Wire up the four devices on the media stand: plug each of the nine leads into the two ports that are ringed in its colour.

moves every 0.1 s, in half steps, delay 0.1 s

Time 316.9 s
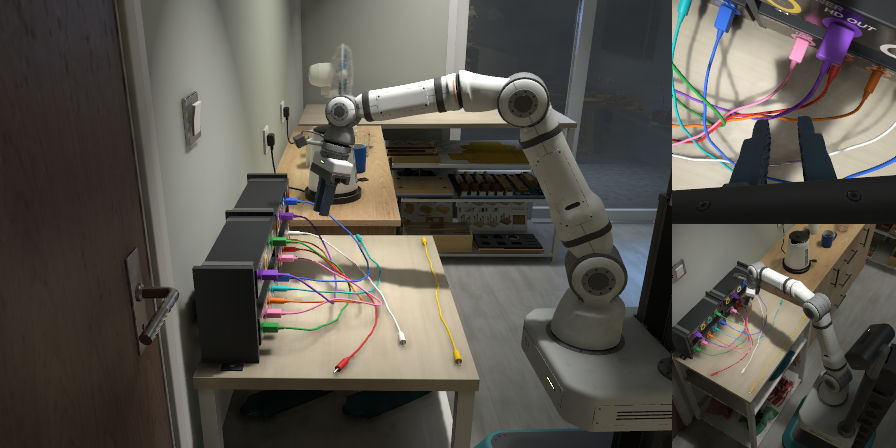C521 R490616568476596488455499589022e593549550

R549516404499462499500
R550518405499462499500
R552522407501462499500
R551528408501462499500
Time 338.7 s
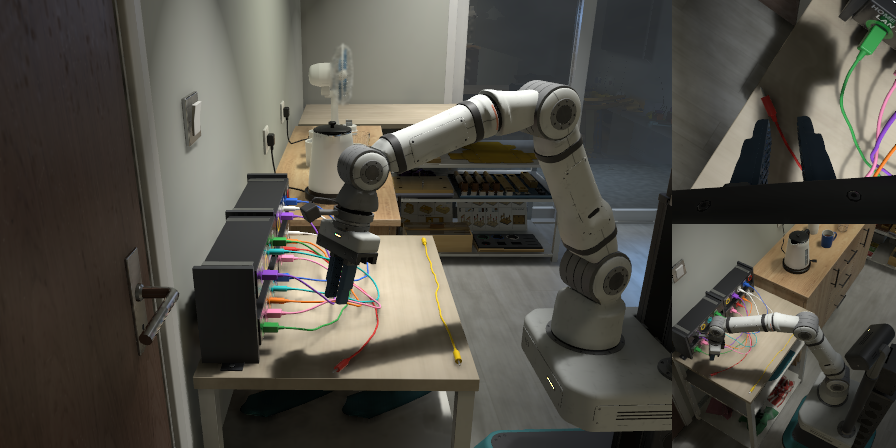C521 R496625480480597485438499578021e594550521

R507574493499466499500
R504570498500468500500
R501562499500472500500
R501550499499478499500
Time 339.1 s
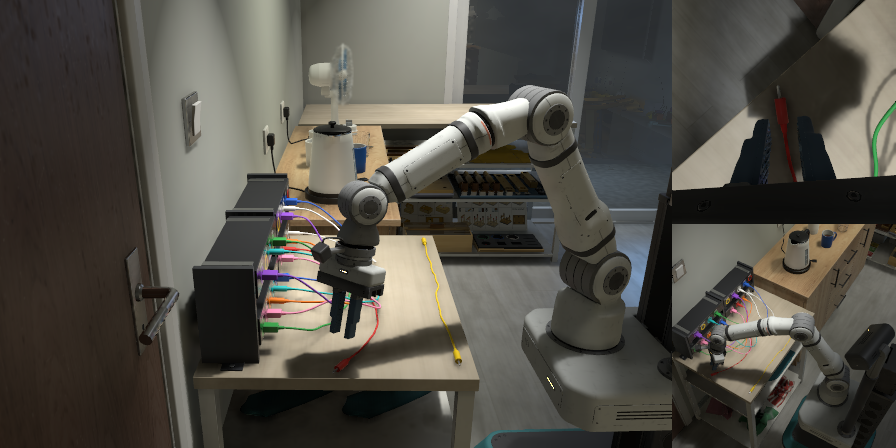C521 R498640477484597480420500560021e589552520

R501534501499484501500
R501518501500490500500
hold
R500500500500500500500
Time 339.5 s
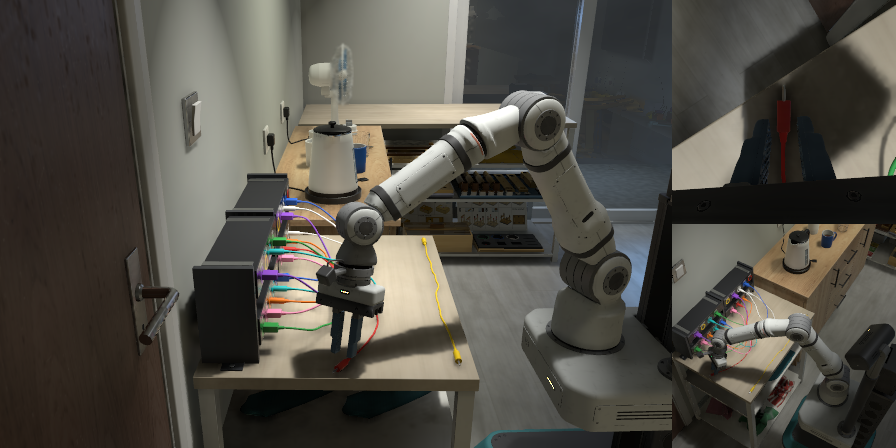C521 R498648477487597478413500549021e586554519

hold
R500498500
hold
hold
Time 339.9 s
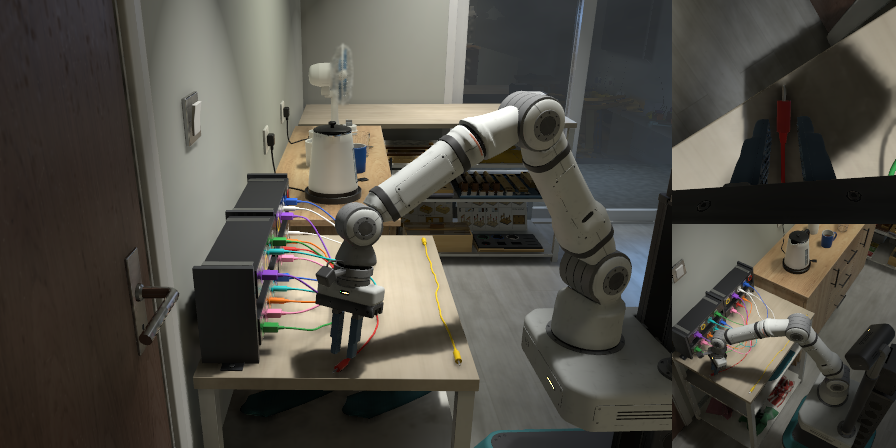C521 R498648477487597478413500549021e586554519

R500504497500506500500
R497510492500516500500
R497516492500518500500
R497518494500512500500
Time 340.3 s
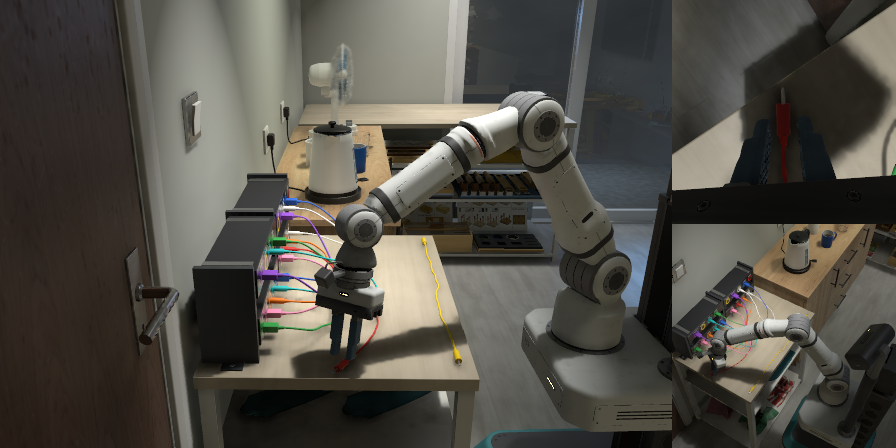C521 R498649476486597478416500554021e586555519

R499518499
R500514500500502500500
R500508500
hold
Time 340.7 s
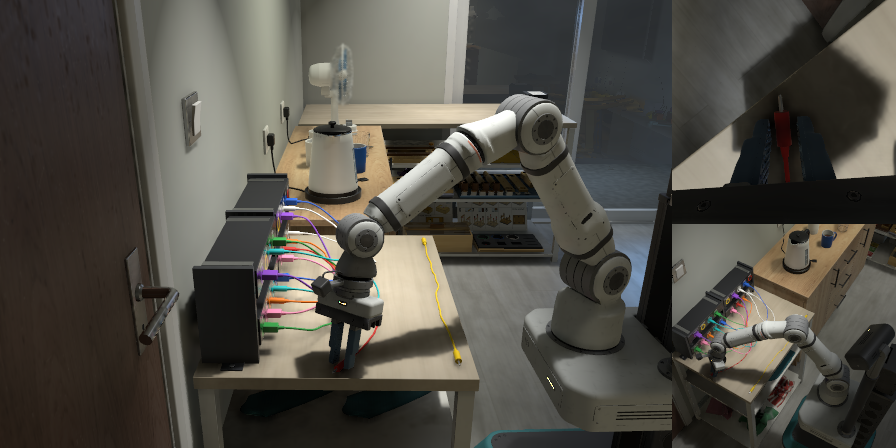C521 R497653475485597479419500558021e585556518

hold
R501500499500500500479
hold
hold
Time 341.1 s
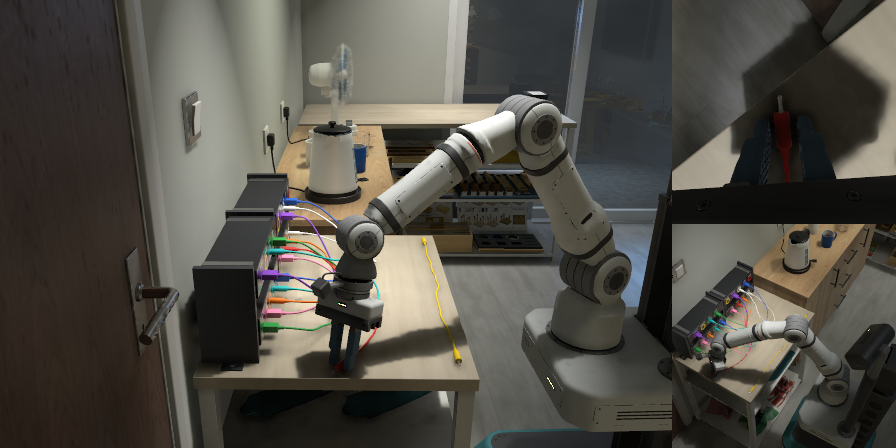C521 R497654475485597479419500559017e584556518

hold
R501494501
R499476501500504500500
R499454501500508500500
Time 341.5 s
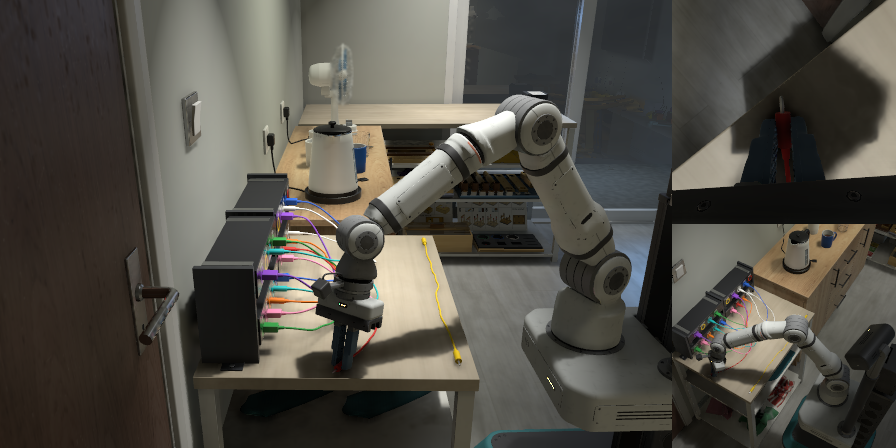C521 R498653475485597479419500559011e585556518

R500436500500512500500
R499422501500516500500
R499416501500516500500
R498418509500516500500
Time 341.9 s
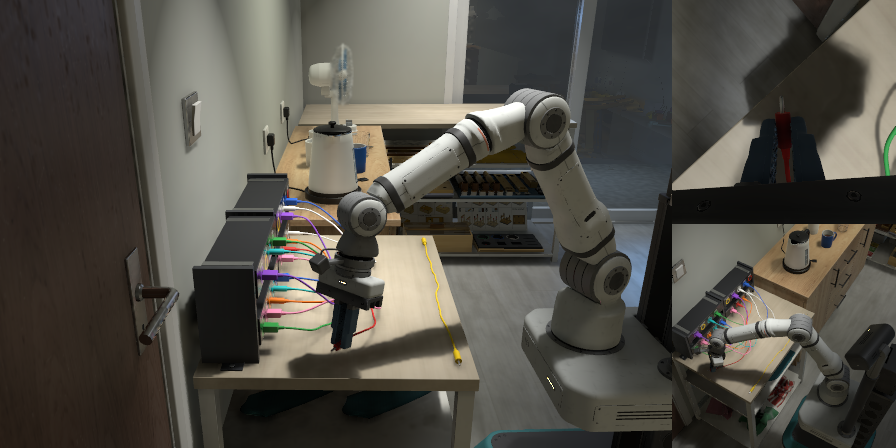C521 R497641475483597480424500565011e589553519

R495428533500518500500
R492440560500520500500
R489458584500518500500
R487474598500516500500
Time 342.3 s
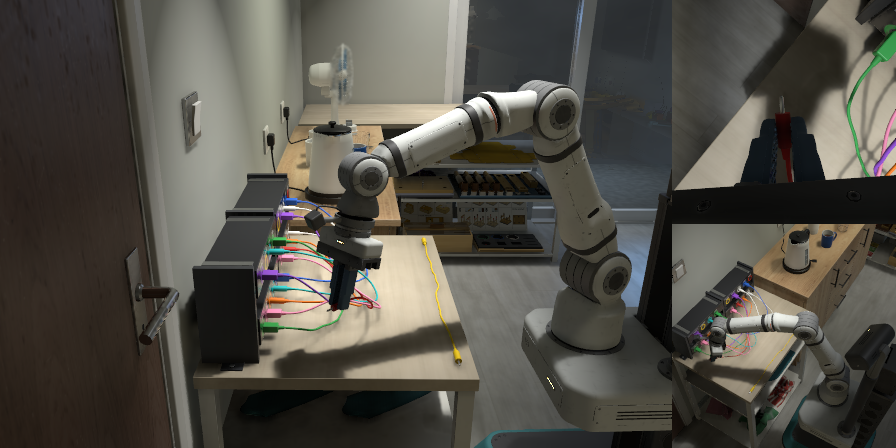C521 R497625482481597483434500575011e594549523

R486482606500516500500
R486482606501516501500
R487480607503516500500
R487480607501518499500
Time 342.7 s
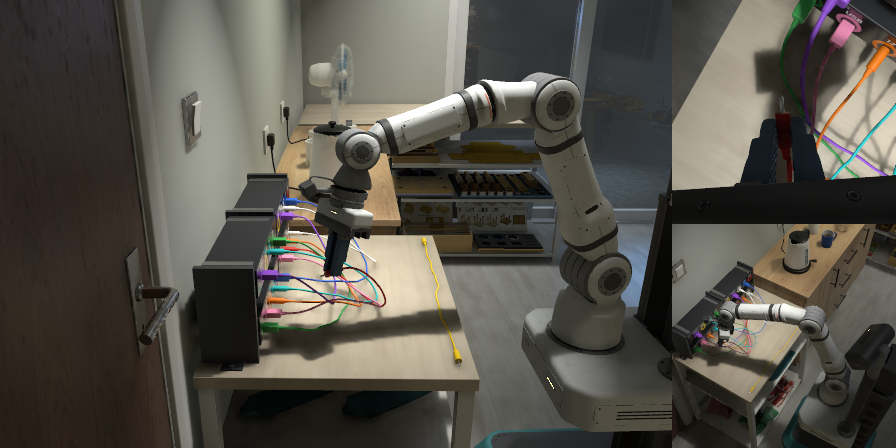C521 R494620504478596485443500582011e597547530

R486480606500518500500
R486482606500516500500
R487486607500516500500
R487490607501516501500
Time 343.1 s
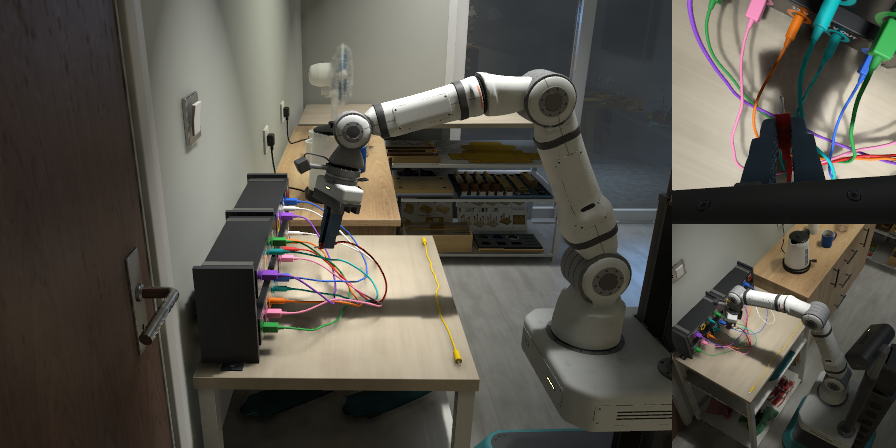C521 R491616527477597488454501589011e597547537

R486490606501516501500
R486494606501516499500
R486498608501516499500
R486498608501516501500
